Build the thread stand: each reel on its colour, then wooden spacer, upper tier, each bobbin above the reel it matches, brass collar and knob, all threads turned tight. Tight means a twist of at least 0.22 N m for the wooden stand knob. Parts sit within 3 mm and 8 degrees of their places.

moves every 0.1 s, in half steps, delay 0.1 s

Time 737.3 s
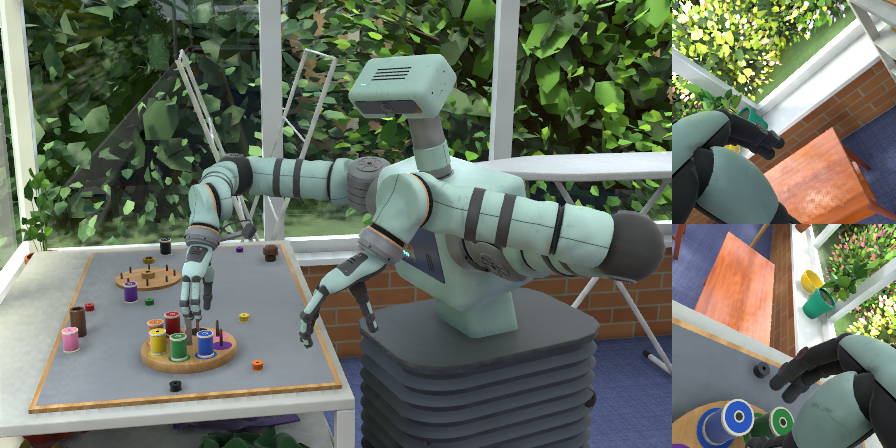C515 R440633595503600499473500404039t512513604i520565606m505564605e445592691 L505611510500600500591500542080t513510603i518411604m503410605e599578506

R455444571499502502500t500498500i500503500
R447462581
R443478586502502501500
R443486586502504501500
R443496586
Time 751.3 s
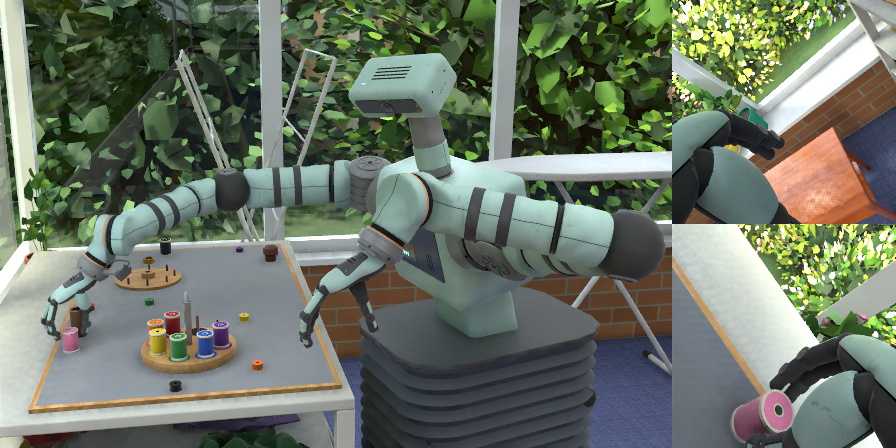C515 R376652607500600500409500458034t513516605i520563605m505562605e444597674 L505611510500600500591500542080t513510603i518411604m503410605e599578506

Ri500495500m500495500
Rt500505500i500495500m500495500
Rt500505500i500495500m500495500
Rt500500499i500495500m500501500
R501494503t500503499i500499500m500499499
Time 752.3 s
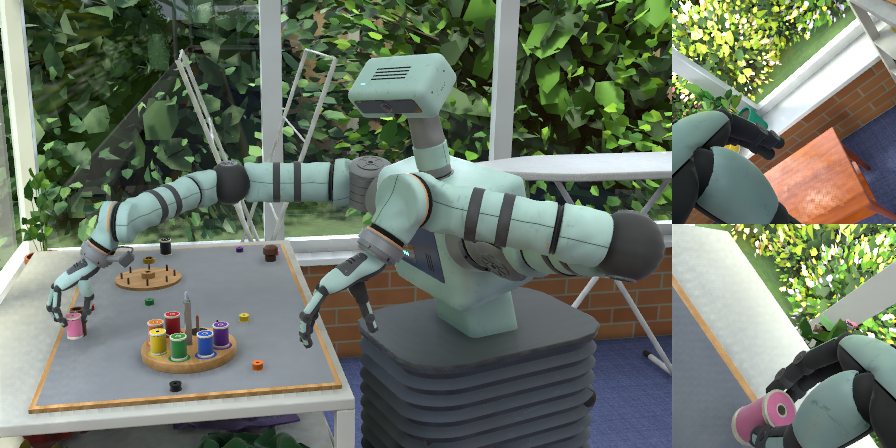C515 R379643607500600500409500458023t513522604i520556605m506557605e444593677 L505611510500600500591500542080t513510603i518411604m503410605e599578506

R573426509t501512497i499494498m499493497
R579432512t501513496
R585438512i499494499e510452536
R590446511m500493498e512456532
R593452513e513460528
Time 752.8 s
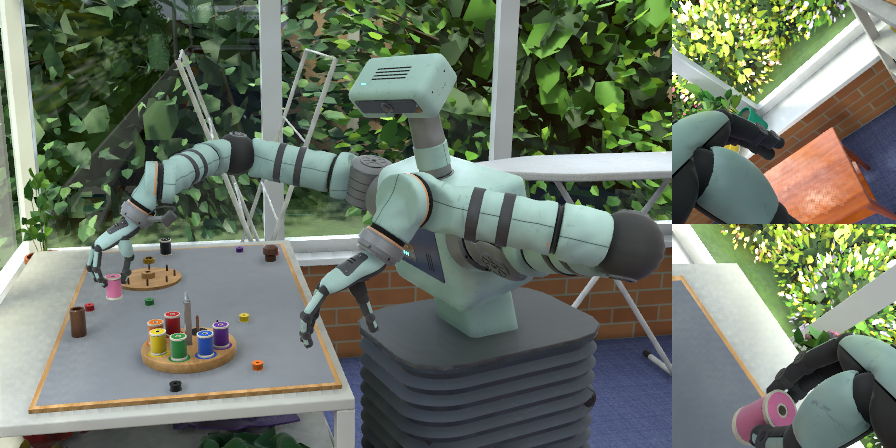C515 R400625609499600500409499458022t513522604i520556605m505557605e446580690 L505611510500600500591500542080t513510603i518411604m503410605e599578506

R596458511
R598466512
R602480513
R602494513
R596518511
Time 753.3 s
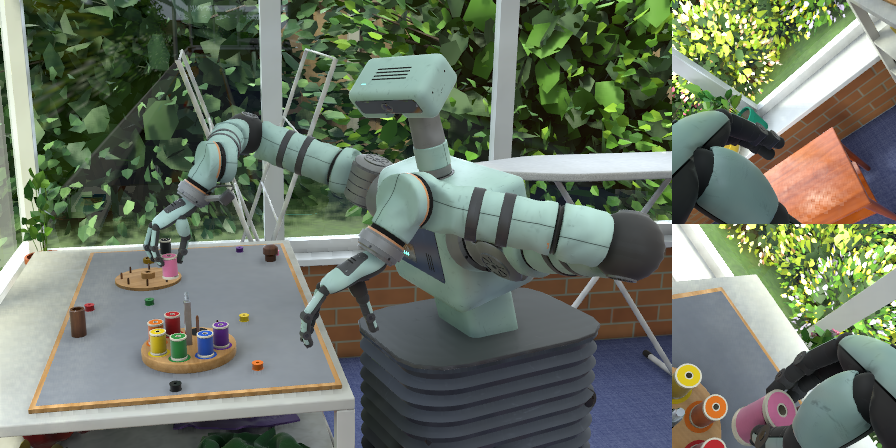C515 R427617612499600500409499458022t513522604i520556605m505557605e450570697 L505611510500600500591500542080t513510603i518411604m503410605e599578506

R588540511
R565562509
R542574507
R522562504
R509540503
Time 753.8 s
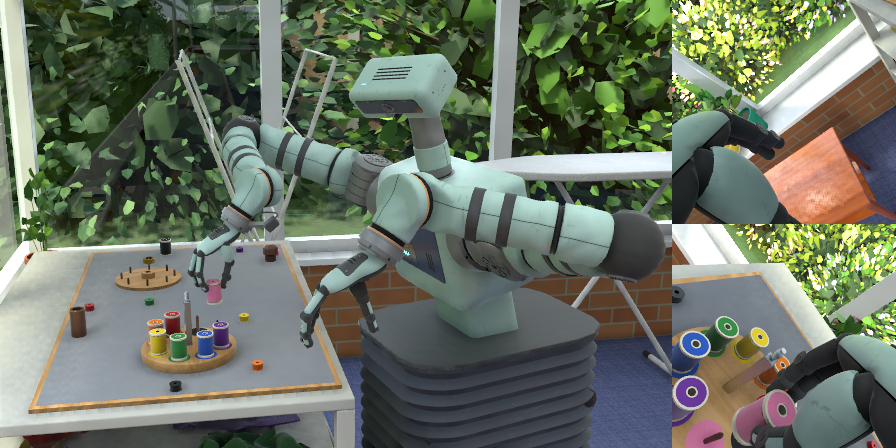C515 R444632614500600500409500458022t513522604i520556605m505557605e449572696 L505611510500600500591500542080t513510603i518411604m503410605e599578506

R503520503
Rt500513497
hold
hold
hold
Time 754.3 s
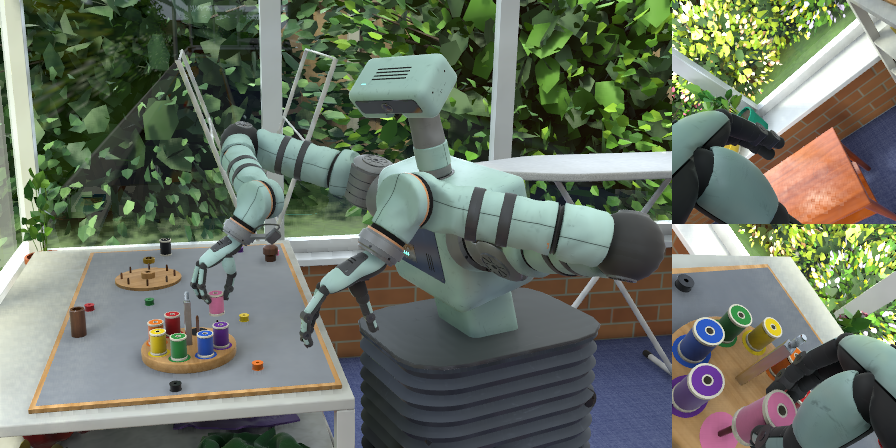C515 R445636614500600500409500458022t513522604i520556605m505557605e448575695 L505611510500600500591500542080t513510603i518411604m503410605e599578506

hold
hold
R501496503
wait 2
R502500501497500501500
R503506499496500505500
R502510501497500503500
R501512503
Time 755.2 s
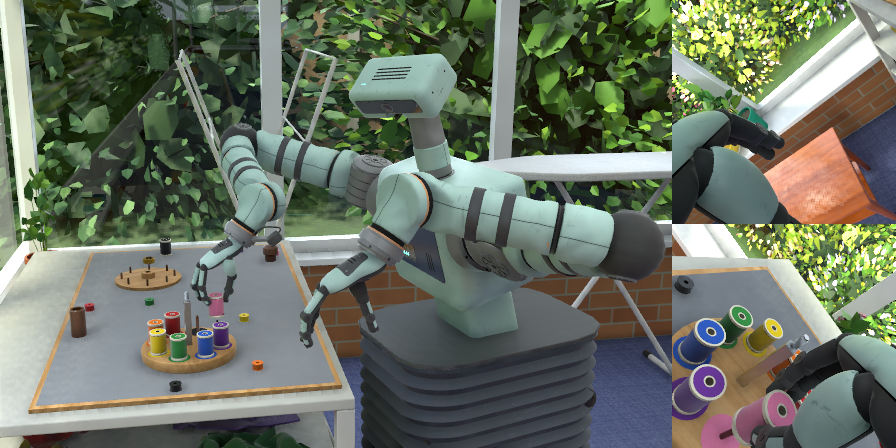C515 R445637614498600499409498458022t513522604i520556605m505557605e448576695 L505611510500600500591500542080t513510603i518411604m503410605e599578506

R501512503
R501514503
R499518502
R502522501
R502522501
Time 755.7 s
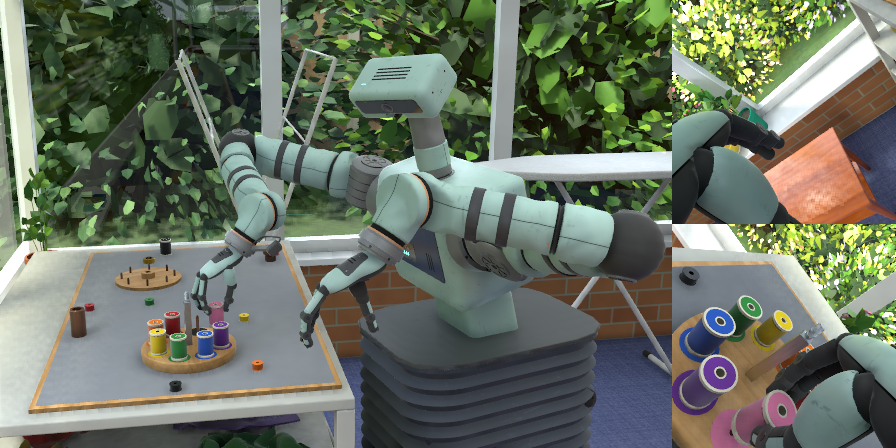C515 R444642614498600498409498458022t513522604i520556605m505557605e447579695 L505611510500600500591500542080t513510603i518411604m503410605e599578506

R501520503
R501516503
R501510503
R501504503
hold
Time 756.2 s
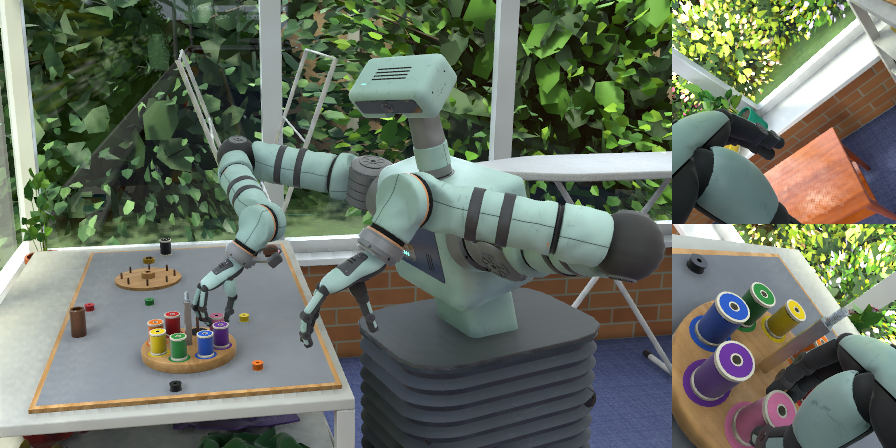C515 R445647614498600498409498458022t513522604i520556605m505556605e446583694 L505611510500600500591500542080t513510603i518411604m503410605e599578506

hold
R499496502t499510498i500495499m500494498
Rt500503499i500498499m500498499
R501496503t500499500i500501500m500501500
Ri500502500m500502500
Rt500499500i500503500m500502500
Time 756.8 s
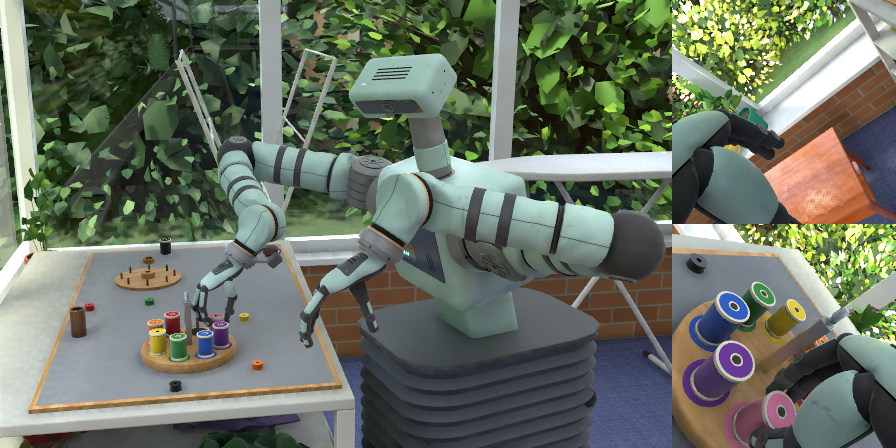C515 R444647614498600498409498458024t512520604i520556605m505557605e446583694 L505611510500600500591500542080t513510603i518411604m503410605e599578506

R502494501t500498500i500503500m500503500
R502482501t500495500i500506500m500505500
R499470508t500494500i500506500m500506500
R487468536500508500500t500496500e513476530
R476470566500516500500e521474561
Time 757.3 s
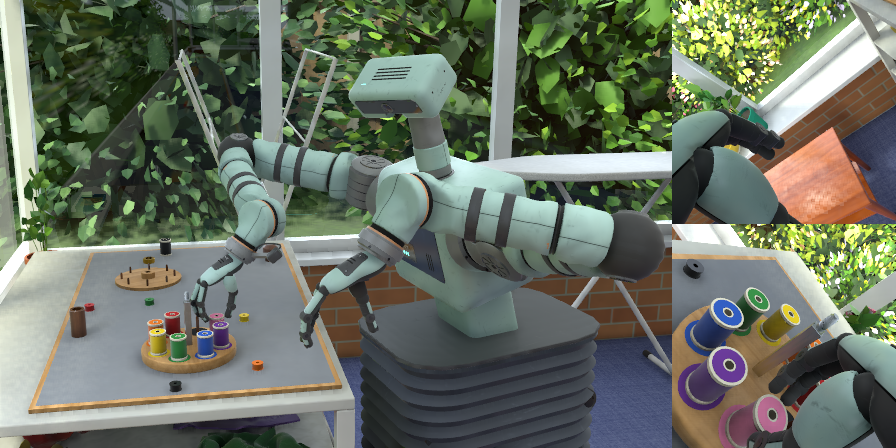C515 R444644614498600498409498458034t512516605i520562605m505562605e447581695 L505611510500600500591500542080t513510603i518411604m503410605e599578506

R469476586500518500500
R465484596500516500500t500498500i500502500m500502500
R465490598502516501500t500497500i500503500m500502500
R463492597502514501500m500502500
R463492597501514498500
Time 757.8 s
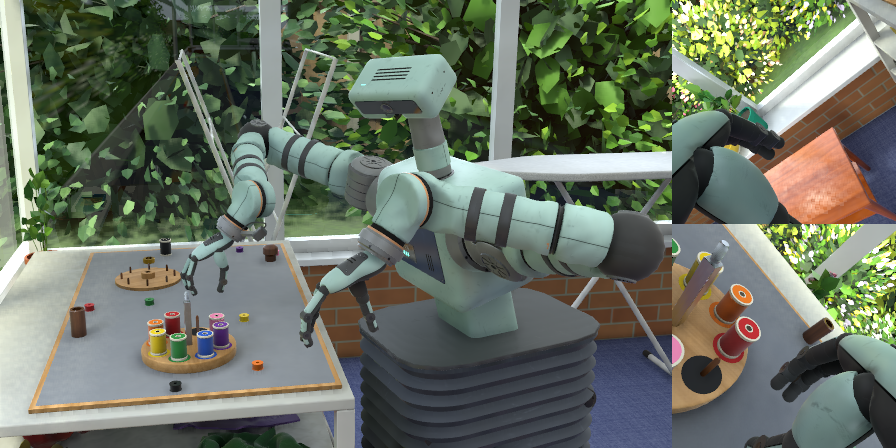C515 R436639637498600498404498473041t512513605i520566605m505566605e456576717 L505611510500600500591500542080t513510603i518411604m503410605e599578506

R463492597501514498500
R463494597502512501500
R465496598502512501500
R465496598502512501500
R463496595500512500500
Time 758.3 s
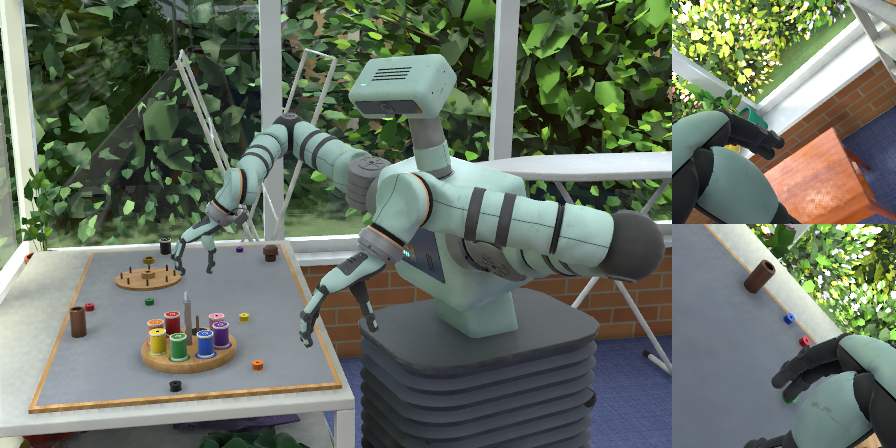C515 R425638664499600499401498485043t512511605i520567605m505567605e474575737 L505611510500600500591500542080t513510603i518411604m503410605e599578506

R463496595500514500500
R463496595502514501500
R465498596502512501500
R465498598500512500500
R463496595500512500500
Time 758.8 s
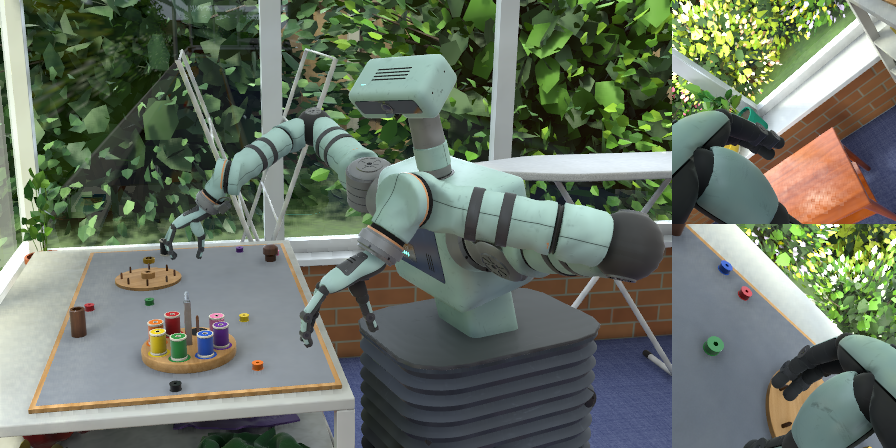C515 R414638691499600499400499497043t512511605i520567605m505567605e488573745 L505611510500600500591500542080t513510603i518411604m503410605e599578506

R463498595502512501500
R463500595502512501500e510508508
R465500596500512500500e504510506
R465498596500514500500
R465500596502514501500
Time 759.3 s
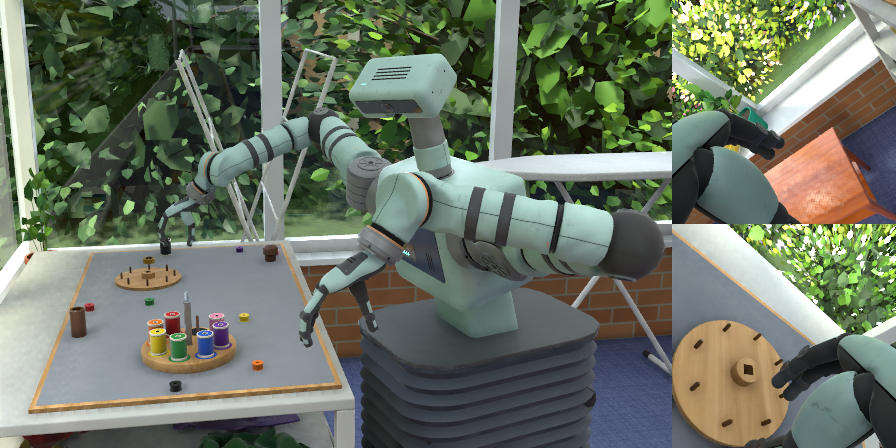C515 R404638718499600499400499508043t512511605i520567605m505567605e492573747 L505610510500600500591500542080t513510603i518411604m503410605e599578506

R463502595502512501500
R463502595502514501500
R463502595502514501500
R464506593502514501500
R465508591502516501500
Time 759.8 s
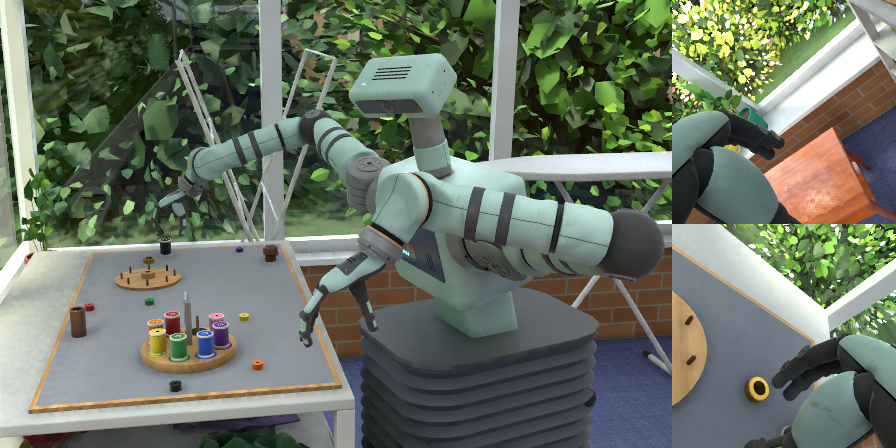C515 R395639742500600499402500520043t512511605i520567605m505567605e487574745 L505611510500600500591500542080t513510603i518411604m503410605e599578506

R467510584502516501500
R476512559502514501500
R488512534500512500500
R495506513
R499500502
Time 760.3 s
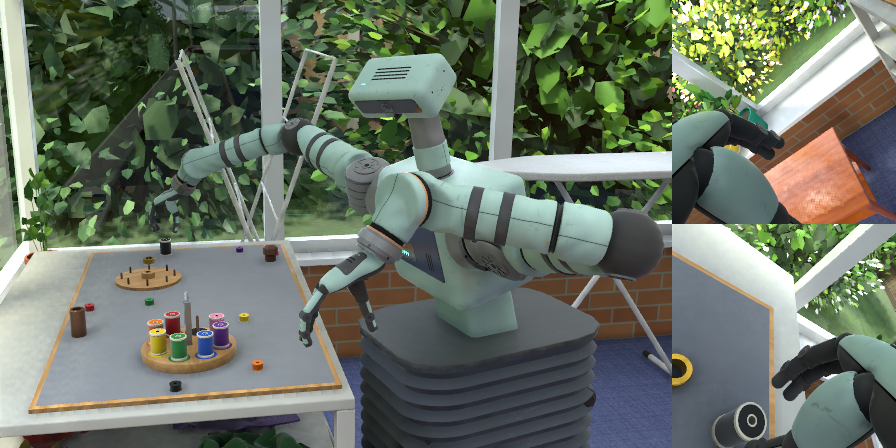C515 R386643764500600500406500534043t512511605i520567605m505567605e477578740 L505610510500600500591500542080t513510603i518411604m503410605e599578506

hold
R503496499
hold
hold
R503496497
hold
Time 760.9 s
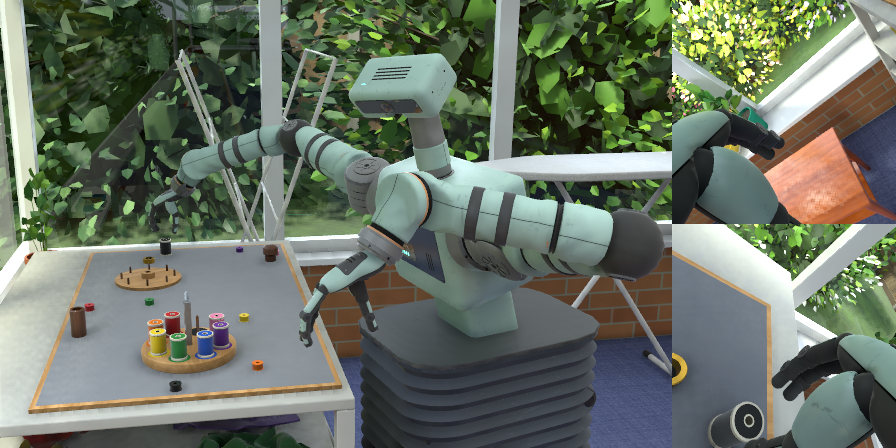C515 R386643764500600500406500534043t512511605i520567605m505567605e476579740 L505610510500600500591500542080t513510603i518411604m503410605e599578506

hold
hold
R503506497
R503518497502500501500
R503526497
R501530498t500504500i500497500m500497500
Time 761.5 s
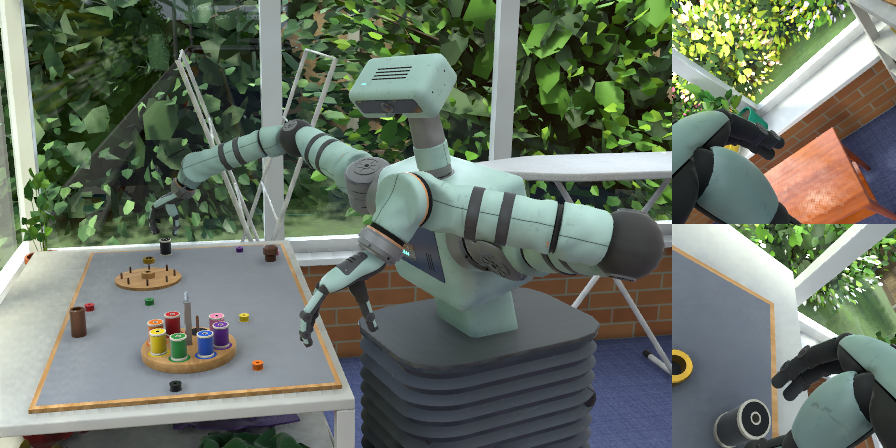C515 R386646764500600500406500534043t512511605i520567605m505567605e476579740 L505610510500600500591500542080t513510603i518411604m503410605e599578506

R503526499t500506500i500495500m500495500
R503516499i500495500m500495500
R502506501t500505500i500495500m500495500
Rt500504500i500495500m500495500
R503496499t500504500i500495500m500495500
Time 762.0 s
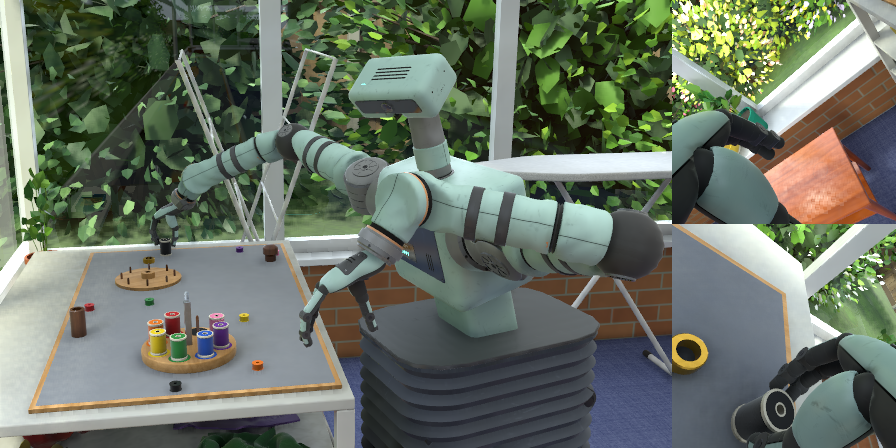C515 R386652764500600501406500534033t512517605i520562605m505562605e474581739 L505610510500600500591500542080t513510603i518411604m503410605e599578506

Rt500504500i500495500m500495500
Rt500504500i500495500m500495500
Rt500501500i500499500m500499500
R503494499t501506499i500498500m500498499
R503484497500496500500t501512497i499496499m500496498
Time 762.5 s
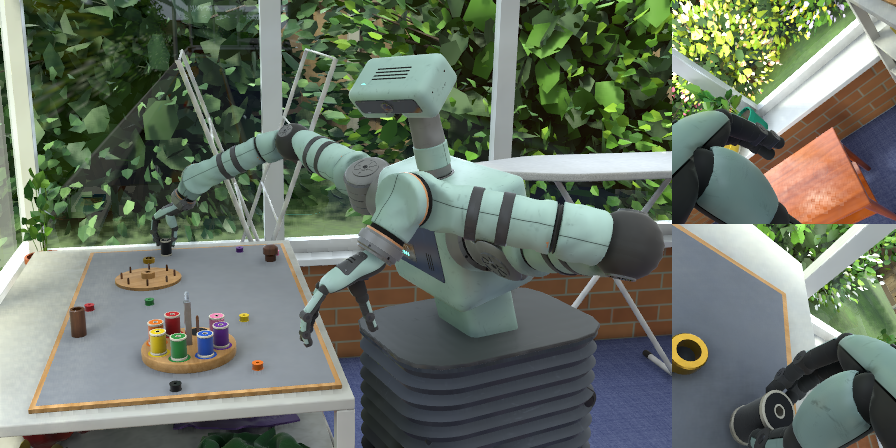C515 R386652764500600501406500534025t512519605i520557606m505556606e474581739 L505610510500600500591500542080t513510603i518411604m503410605e599578506

R506472489500492500500t502515496i499494498m500494497
R515462465500482500500i499493498
R523456436500470500500t501514497i499491498m500492498
R531460415498466499500
R537468405498466499500t501514496
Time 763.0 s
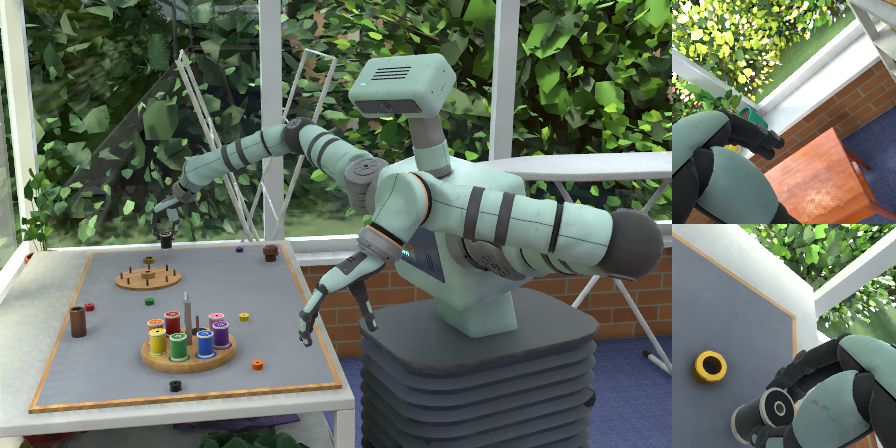C515 R388645756500600501402499521022t513522604i520557605m505556605e480577742 L505610510500600500591500542080t513510603i518411604m503410605e599578506

R537474398498468499500i499492498m500493498
R537478397498470499500
R537480397498470499500e520498509
R537480398498472499500
R536482396498472499500
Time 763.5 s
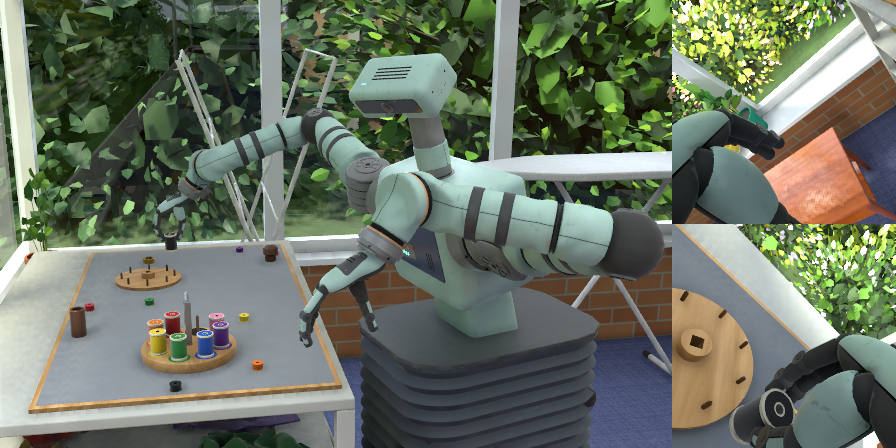C515 R398639729499600501400500491022t512521604i521556606m506556606e490573746 L505611510500600500591500542080t513510603i518411604m503410605e599578506

R537486397499472497500
R537486397499472497500
R537488397500472500500
R537490397500472500500
R537490397498472499500
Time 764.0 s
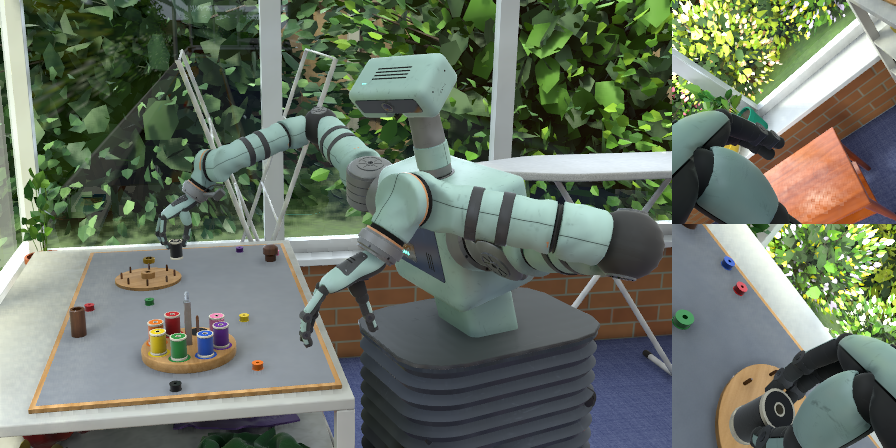C515 R407635700499600501406500466022t512521604i521556606m506556606e490572746 L505611510500600500591500542080t513510603i518411604m503410605e599578506

R536490396498472499500
R535490398498474499500
R537492398498474499500
R537494398498472499500t503514496m499493497
R537492398498472499500
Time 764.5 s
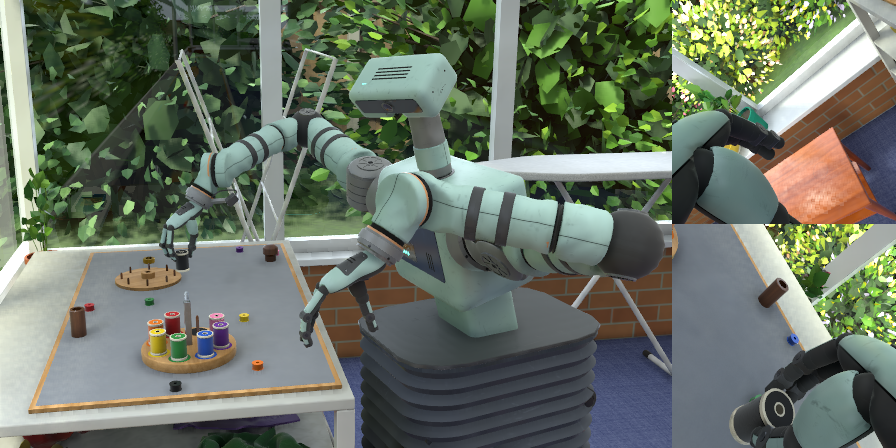C515 R417634672499600500418500443022t512521604i521556606m506556606e481573741 L505611510500600500591500542080t513510603i518411604m503410605e599578506

R537494398500472500500e444502456
R537496398500470500500e442500449
R537496398498470499500
R537498398498470499500
R535500402500468500500
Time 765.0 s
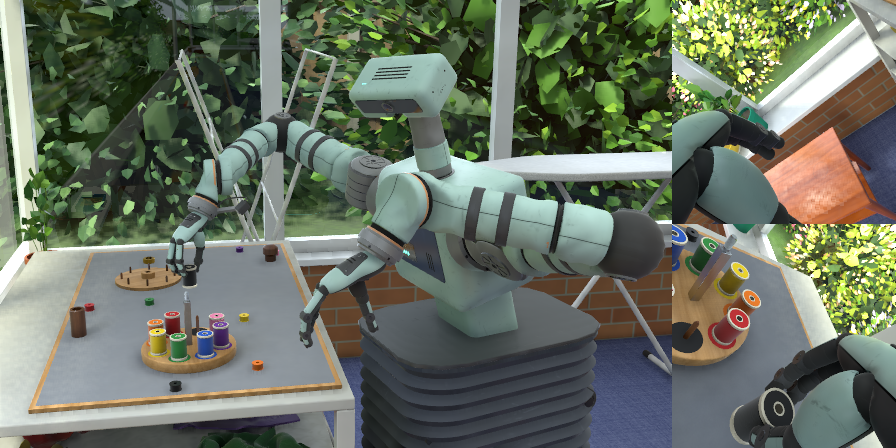C515 R426633643500600500437500422022t513521604i521556606m505555605e466574729 L505611510500600500591500542080t513510603i518411604m503410605e599578506

R533504410498466499500
R530508424498468499500
R520508452498476499500
R510506478498484499500
R504502495
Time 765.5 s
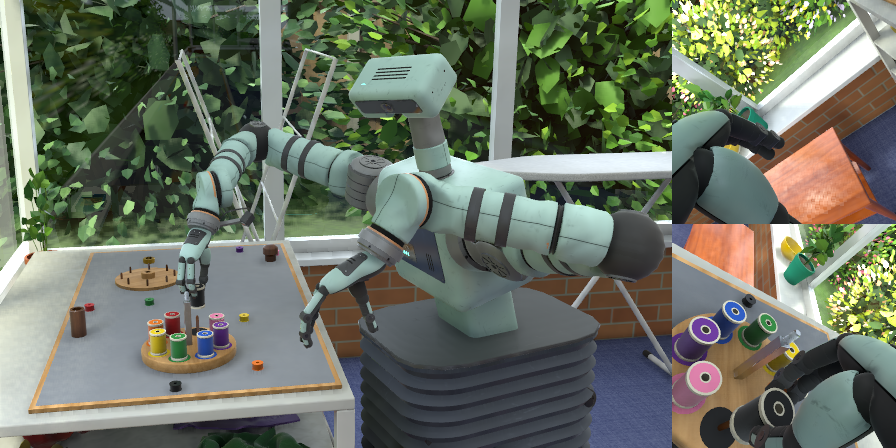C515 R434635620500600501462501408022t513521604i521556606m505555605e454577714 L505611510500600500591500542080t513510603i518411604m503410605e599578506

hold
hold
hold
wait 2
R501498504t501514496m500495498
hold
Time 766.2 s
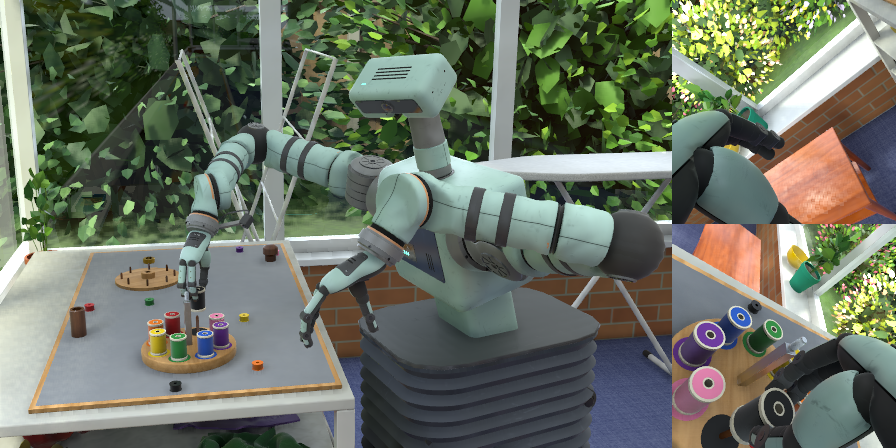C515 R434636619501600500465500406022t513521604i521556606m505555605e454578713 L505611510500600500591500542080t513510603i518411604m503410605e599578506

hold
hold
R499502502498498499500
R497506503494498498500e500500500
R497508503e499502497
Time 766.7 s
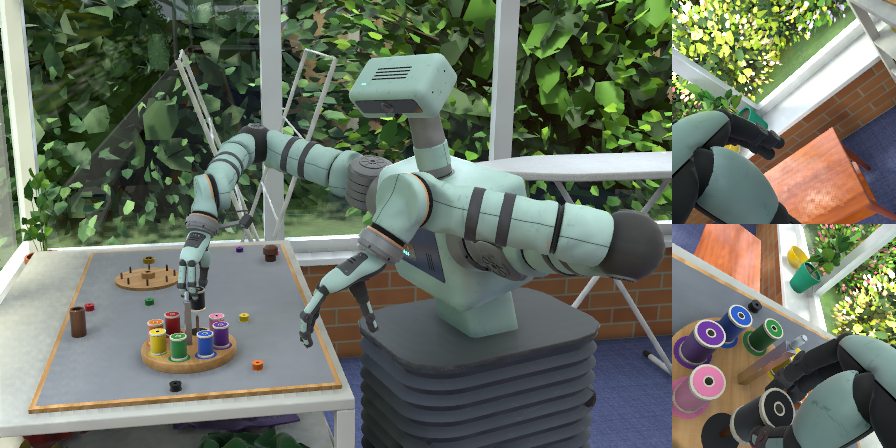C515 R434636619501600500465500406022t513521604i521556606m505555605e454578713 L505611510500600500591500542080t513510603i518411604m503410605e599578506

R499510502
R502514501
R502516501
R502518501
R502520501
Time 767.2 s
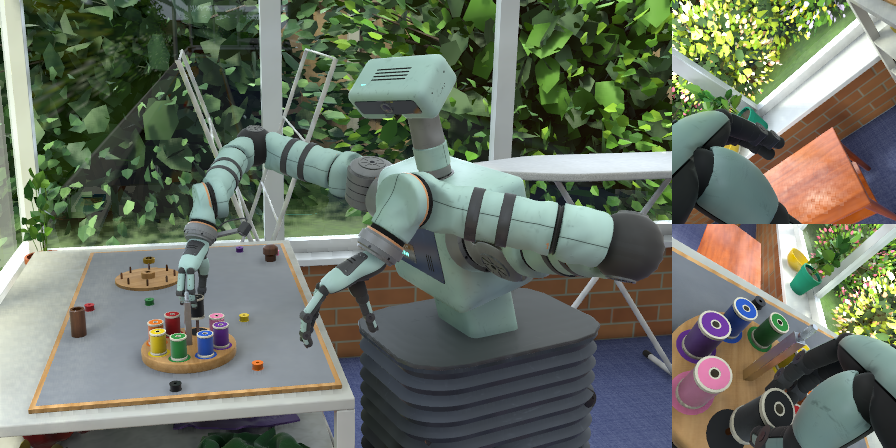C515 R433641620502600498466498406022t513521604i521556606m505555605e453580713 L505611510500600500591500542080t513510603i518411604m503410605e599578506

R501522503
R501522503
R502516501
R502508501
R501504503
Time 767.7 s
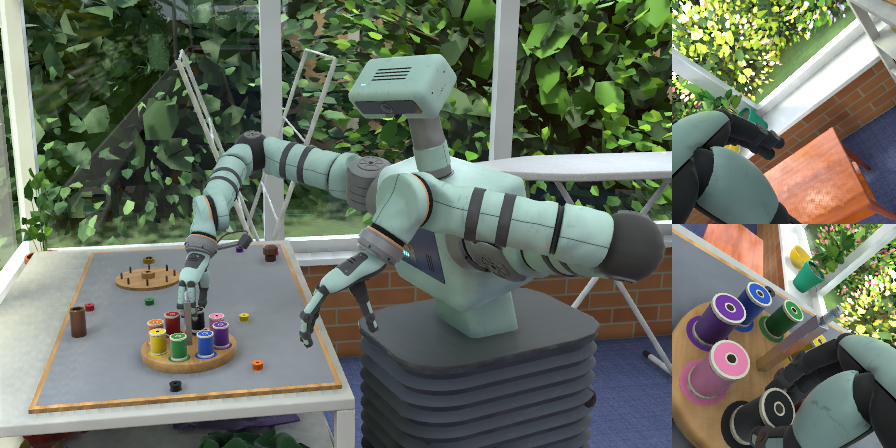C515 R433647619502600498465498406022t513521604i521556606m505555605e452583712 L505611510500600500591500542080t513510603i518411604m503410605e599578506

Ri498491497
hold
hold
R501496503t500507499i499496499m500497499
Rt500501500i501500500m500500501
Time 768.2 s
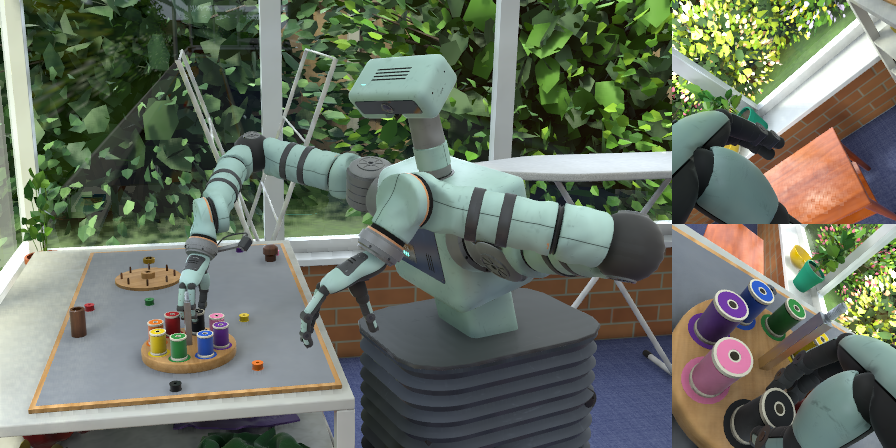C515 R433647619502600498465498406022t513521604i520556605m505555605e452583712 L505611510500600500591500542080t513510603i518411604m503410605e599578506

Rt500499500i500501500m500501500
Rt500499500i500502500m500502500
Rt500498500i500502500m500502499
R502494501t500497500i500503500m500503500
R502482501t500493500i500507500m500507500
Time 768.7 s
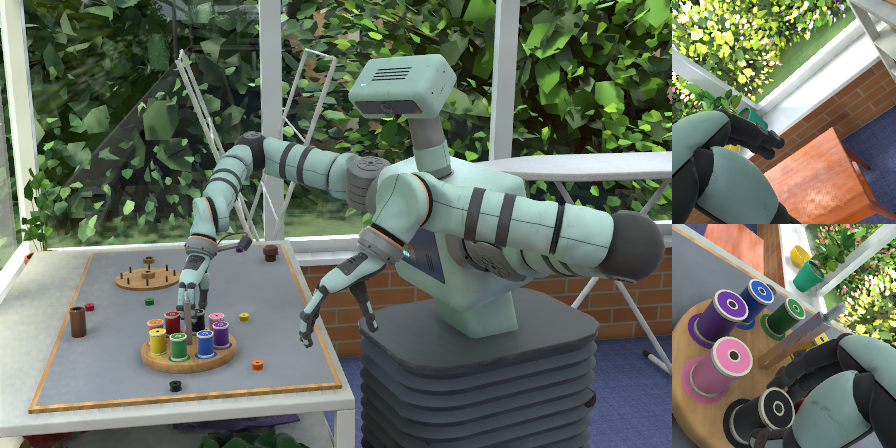C515 R433647620502600498465498406027t513519605i521559605m505557605e452583713 L505611510500600500591500542080t513510603i518411604m503410605e599578506

R497470501500502500500t500495500
R480462503500514500500i499504500m500505500
R456460505500524500500
R431466507500530500500
R413476511502534501500t500498500i500501500m500502500
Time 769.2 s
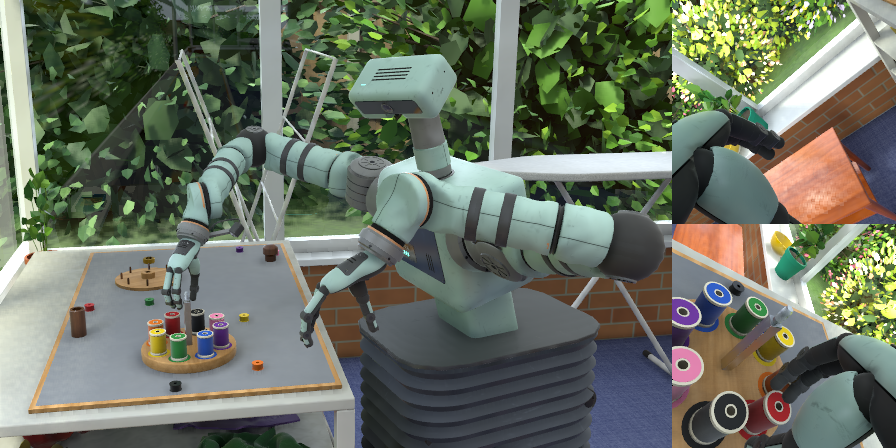C515 R426639620502600498454499411039t513514605i520565606m505564605e453580713 L505611510500600500591500542080t513510603i518411604m503410605e599578506

R404482512501534503500t500497500i500503500m500504500
R400484511501532503500t500497500
R400488511501532503500e485498460
R402492513501532503500
R400494513501532503500
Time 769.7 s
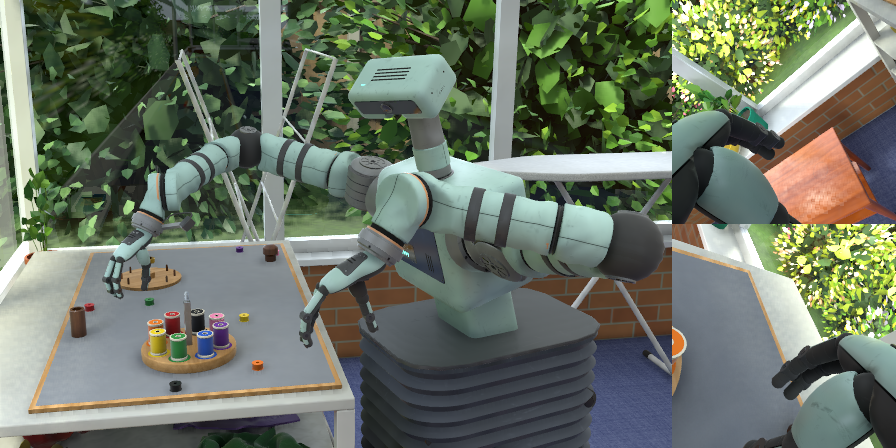C515 R399635623501600499429500430045t512511605i520568606m505568605e450579706 L505611510500600500591500542080t513510603i518411604m503410605e599578506

R402500511501534503500
R411506510501534503500
R424512509501530503500
R450514508501524503500
R477512504501516503500
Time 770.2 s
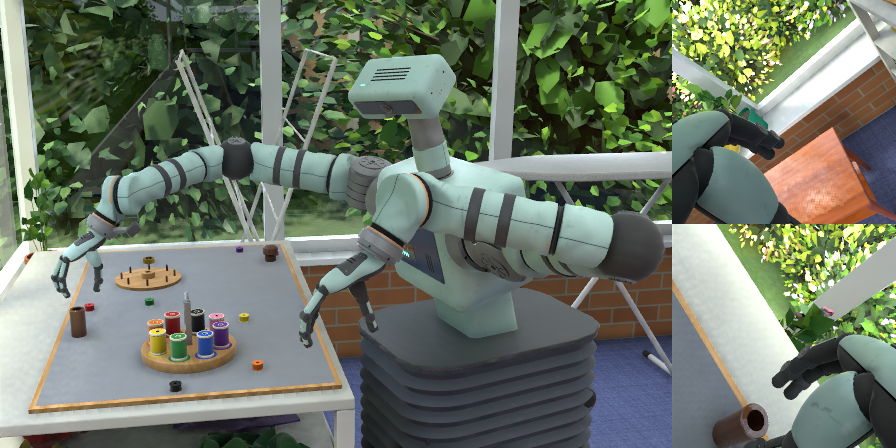C515 R375637626501600499411501454045t512511605i520568606m505568605e446583692 L505611510500600500591500542080t513510603i518411604m503410605e599579506

R493506502
hold
hold
hold
hold
R503508503
